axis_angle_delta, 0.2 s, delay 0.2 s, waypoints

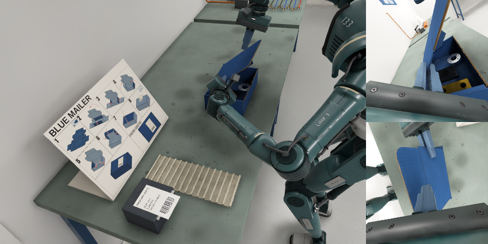R 429 13 252, 22 20 -95, 97 -2 22, 0. L 481 96 146, 18 -97 -18, -66 2 -75, 6. Base. Camera 195 972 773, 37 -65 -67, -91 -40 -11

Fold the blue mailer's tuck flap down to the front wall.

right position: -3.6 0.6 -5.0; rotation: -0.75 0.43 -0.50 0.9
left position: 0.0 0.0 -0.1; rotation: -0.81 0.45 0.36 0.3; gripper: 0.0
base: 0.0 0.0 0.0
